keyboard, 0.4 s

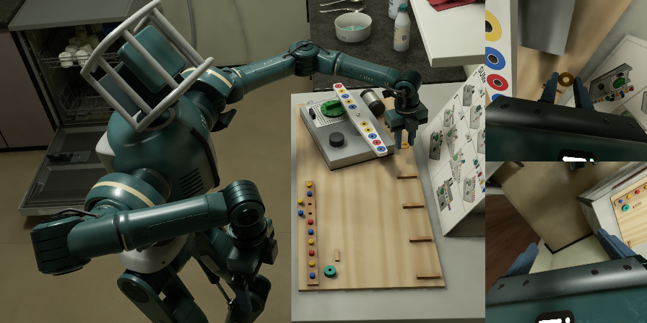R -88 897 671, 0 100 0, 36 0 93, 110. L 329 1155 1312, 1 100 0, 97 -1 25, 29. Base. Camera 1236, -9 66 74, 99 13 0

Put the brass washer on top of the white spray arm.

L> a64 r53 w61 x6
